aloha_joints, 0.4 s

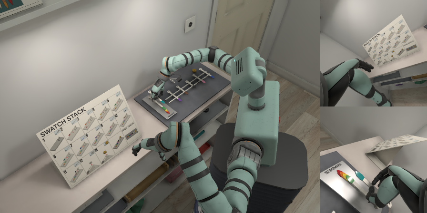R joints 69 62 -45 104 106 -75 16, 547 -144 75, -2 1 -100, 54 84 0, 0, tips 15 29 90, 15 48 92, 6 36 58. L joints 27 107 29 114 137 -109 73, 420 356 329, 0 0 -100, -100 0 0, 81, tips 13 10 103, 18 -89 104, 3 -90 105. Torso joints 167. Base. Camera 235 859 1184, 19 -64 -75, -96 -29 0
[0.463, 1.870, 0.509, 1.988, 2.385, -1.899, 1.266, 1.00, 0.013, 0.010, 0.103, 0.018, -0.089, 0.104, 0.003, -0.090, 0.105, 1.197, 1.074, -0.786, 1.814, 1.849, -1.304, 0.286, 0.00, 0.015, 0.029, 0.090, 0.015, 0.048, 0.092, 0.006, 0.036, 0.058, 0.167, 0.000, 0.000, 0.000]

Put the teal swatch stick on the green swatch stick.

[0.463, 1.870, 0.509, 1.988, 2.385, -1.899, 1.266, 1.00, 0.013, 0.010, 0.103, 0.018, -0.089, 0.104, 0.003, -0.090, 0.105, 1.179, 1.065, -0.790, 1.810, 1.828, -1.289, 0.275, 0.00, 0.015, 0.031, 0.089, 0.015, 0.046, 0.091, 0.006, 0.036, 0.058, 0.167, 0.000, 0.000, 0.000]
